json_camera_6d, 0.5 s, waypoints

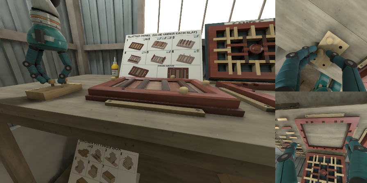R 428 -128 51, 24 83 51, -95 9 30, 126, tips 0 -75 146, 12 74 147, -12 74 147. L -279 -42 301, -13 96 26, 95 5 30, 24, tips 0 21 146, 12 -20 147, -12 -20 146. Base. Head 14 17. Camera 96, 0 -96 -30
{"right": {"position": [0.428, -0.128, 0.051], "rotation": [-0.203, 0.555, -0.807, -0.950, 0.087, 0.299], "gripper": 0.126, "thumb": [0.000, -0.075, 0.146], "index": [0.012, 0.074, 0.147], "middle": [-0.012, 0.074, 0.147]}, "left": {"position": [-0.279, -0.042, 0.301], "rotation": [-0.269, -0.292, 0.918, 0.954, 0.052, 0.296], "gripper": 0.024, "thumb": [0.000, 0.021, 0.146], "index": [0.012, -0.020, 0.147], "middle": [-0.012, -0.020, 0.146]}, "base": [0.000, 0.000, 0.000], "head": [0.248, 0.300]}

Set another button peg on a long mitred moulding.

{"right": {"position": [0.428, -0.128, 0.052], "rotation": [-0.209, 0.546, -0.811, -0.951, 0.078, 0.298], "gripper": 0.126, "thumb": [0.000, -0.075, 0.146], "index": [0.012, 0.074, 0.147], "middle": [-0.012, 0.074, 0.147]}, "left": {"position": [-0.279, -0.041, 0.302], "rotation": [-0.269, -0.293, 0.918, 0.954, 0.051, 0.296], "gripper": 0.013, "thumb": [0.000, 0.015, 0.146], "index": [0.012, -0.015, 0.147], "middle": [-0.012, -0.015, 0.146]}, "base": [0.000, 0.000, 0.000], "head": [0.256, 0.299]}
